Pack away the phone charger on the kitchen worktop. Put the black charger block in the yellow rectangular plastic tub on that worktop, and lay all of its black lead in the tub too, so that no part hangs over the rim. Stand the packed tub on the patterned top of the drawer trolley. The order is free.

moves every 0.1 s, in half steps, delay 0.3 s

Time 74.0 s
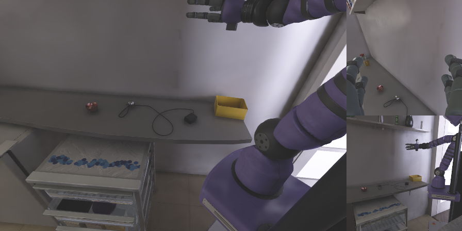C535 R527505422423507563564513576126t518426647i518574647m482574647r482426647e588487301

hold
R502506501499498498500t500506500i500494500m500494500r500506500
R505518505499496496500t500512500i500489500m500489500r500511500
R510538514498494492500i500489500m500489500r500511500
R516558520497490488500t500509499i500489499m500489499r500511499
R524578527496486485500t500506500i500489500m500489500r500511500
R531592529495484483500t500505500i500489500m500489500r500511500
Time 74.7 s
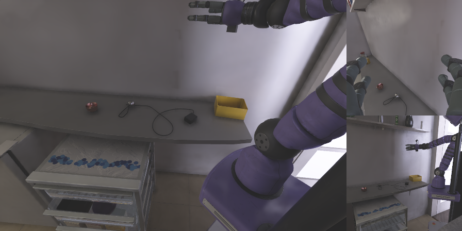C535 R528508422422509562562512577115t518435647i518565647m482565647r482434647e588486302

R537596529495484481500t500506500i500488500m500488500r500512500
R544596525495484481500t500507500i500489500m500489500r500511500
R550594521495484481500t500508500i500489500m500489500r500511500
R555592520495484483500t500508500i500488500m500488500r500512500
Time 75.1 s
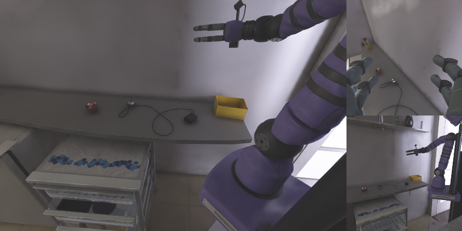C535 R533526428418520553555507583094t518443647i518553647m482553647r482447647e585482315

R560590514495484483500t500508500i500488500m500488500r500512500
R563588511497484482500t500509500i500488500m500488500r500512500
R567584508497486482500t500509500i500488500m500488500r500512500
R571582507495486483500t500510500i500494500m500494500r500506500
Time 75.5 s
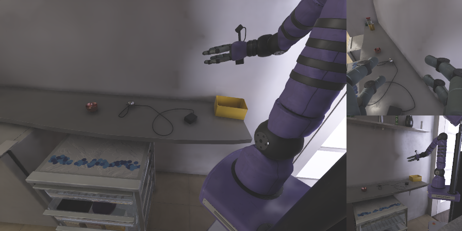C535 R544547432415533542545503589071t518452647i518539647m482539647r482461647e581480336

R573578502495486483500t500512500i500494500m500494500r500506500
R574576498495486483500t500512500i500496500m500496500r500504500
R578576495496486485500t500502499i500497499m500497499r500503499
R579574494496488485500t500509497i500484495m500484495r500516495
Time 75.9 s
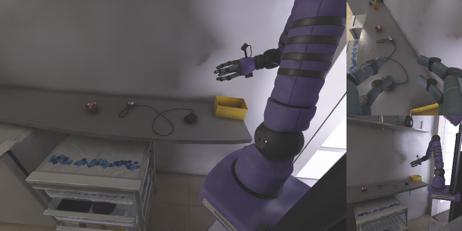C535 R560566433416545531535500594048t518464647i518528647m482528647r482472647e579483357

R575568494496488485500t500503500i500499500m500499500r500501500
R566558492496490487500t500507499i500492498m500492498r500508498
R550544494497492490500t500515496i500483493m500483493r500517493
R532528495498494494500t500500501i500502501m500502501r500498501
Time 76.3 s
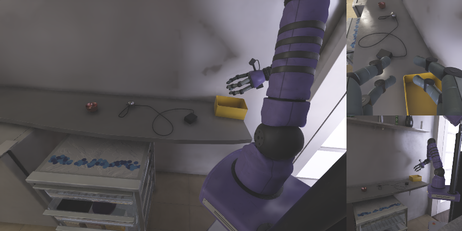C535 R577583432420556521525500597029t518474645i518519645m482519645r482481645e583490375

R516516498499498496500i500509503m500509503r500491503
Rt500492503i500515505m500515505r500485505
R502500499
hold
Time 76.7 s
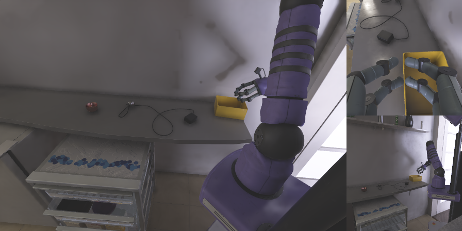C535 R587592430422561516520500598014t518482645i518512643m482512643r482488643e587496385

Ri500499500m500499500r500500501
R498504501t500501500r500501500
R494510502500498500500t500509497i500487496m500487496r500513496
R493522504t500503500i500498500m500498500r500503499
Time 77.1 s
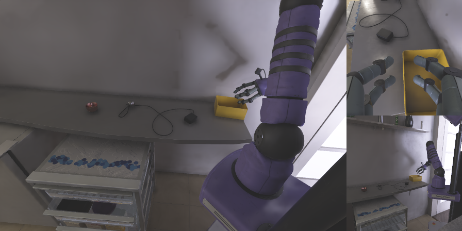C535 R587592430423561516520500598031t518476646i518523647m482523647r482477647e587496385

R491536505500498500500t500506498i500491497m500491497r500510497
R489546505500496500500t500513495i500481492m500481492r500519492
R489552505t500499501i500503501m500503501r500497501
R490550503
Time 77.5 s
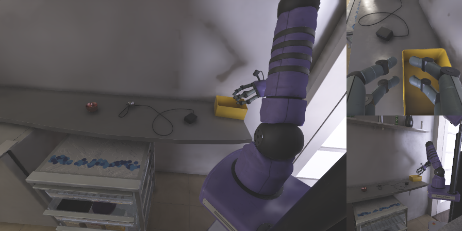C535 R586596431422561515519500598020t518481645i518517645m482517645r482483645e587498387

R494544500501500498500t500492504i500511505m500510505r500490505
R496554501t500502501i500500502m500500502r500492507
R501562504i500497501m500497501r500490510
R502502506500500500500t500499500i500503500m500503500r500484511
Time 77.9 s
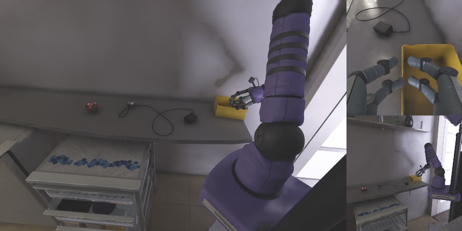C535 R584603432422560514517500599014t518484645i518513644m482514644r482493639e588502393

Rr500481514
Rr500476512
Rt500498500m500502500r500477510
R496512501499500502500r500475510
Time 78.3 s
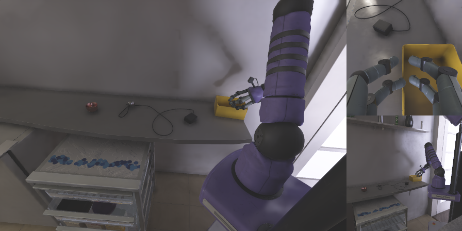C535 R583603432423562514517499599017t518483646i518516646m482517646r482491641e588501392

R494512500r500474509
R496502501r500497500
Rr500510497
Rt500498500i500502500m500502500r500511496
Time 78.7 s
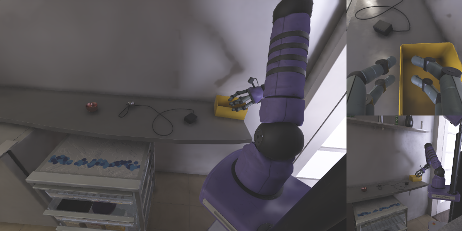C535 R583604432422561514517499599023t518480647i518520646m482520646r482476649e588502392

R499498496r500507497
R500500492498502501500
R497504490
R496506493
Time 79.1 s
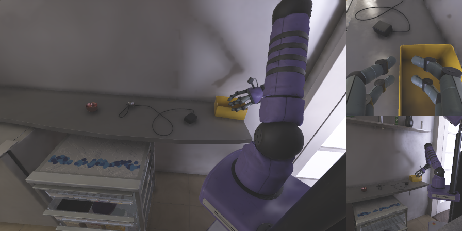C535 R583604432422561514517499599025t518479647i518521646m482520646r482477648e588502393

R495508497
R498510499
R498512501
R498512501
